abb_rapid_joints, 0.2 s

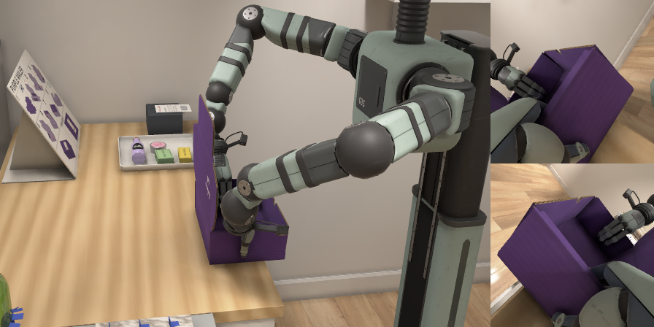R joints 106 38 33 103 7 -21 -112, 429 -133 826, -1 4 -100, 0 100 4, 28, tips 12 28 104, 18 67 105, 4 70 106, -11 67 102. L joints 91 43 60 95 31 -31 -133, 431 121 829, -3 -11 -99, 21 97 -11, 3, tips 12 -35 104, 17 -52 104, 5 -51 104, -11 -49 101. Torso joints 743. Base. Camera 702 1270 1530, -21 -90 -39, -98 21 3
T_ROB_R: MoveAbsJ [106.2,37.9,33.4,103.0,6.7,-21.4,-112.3], vmax, fine, tool0;
T_ROB_R: g_MoveTo 27.7;
T_ROB_R: Set_thumb [12.4,28.3,104.0];
T_ROB_R: Set_index [17.8,67.3,105.3];
T_ROB_R: Set_middle [3.7,69.9,105.5];
T_ROB_R: Set_ring [-10.7,67.0,102.1];
T_ROB_L: MoveAbsJ [91.1,42.9,60.2,94.9,30.8,-30.8,-132.7], vmax, fine, tool0;
T_ROB_L: g_MoveTo 3.5;
T_ROB_L: Set_thumb [12.2,-35.2,103.9];
T_ROB_L: Set_index [16.6,-52.0,103.8];
T_ROB_L: Set_middle [4.5,-50.5,104.1];
T_ROB_L: Set_ring [-10.6,-48.7,100.9];
Set_torso [743.3];
Set_base [0.0,0.0,0.0];

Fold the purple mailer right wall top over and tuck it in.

T_ROB_R: MoveAbsJ [106.2,37.9,33.4,102.9,6.7,-21.6,-112.3], vmax, fine, tool0;
T_ROB_R: g_MoveTo 10.2;
T_ROB_R: Set_thumb [14.4,44.3,98.0];
T_ROB_R: Set_index [17.3,59.0,104.4];
T_ROB_R: Set_middle [3.7,64.2,104.4];
T_ROB_R: Set_ring [-10.7,64.6,101.7];
T_ROB_L: MoveAbsJ [90.7,42.7,60.0,94.5,30.7,-30.8,-133.0], vmax, fine, tool0;
T_ROB_L: g_MoveTo 0.0;
T_ROB_L: Set_thumb [8.1,-59.9,90.9];
T_ROB_L: Set_index [16.9,-35.8,97.1];
T_ROB_L: Set_middle [4.3,-44.3,101.4];
T_ROB_L: Set_ring [-10.4,-47.4,100.3];
Set_base [0.1,0.0,0.0];
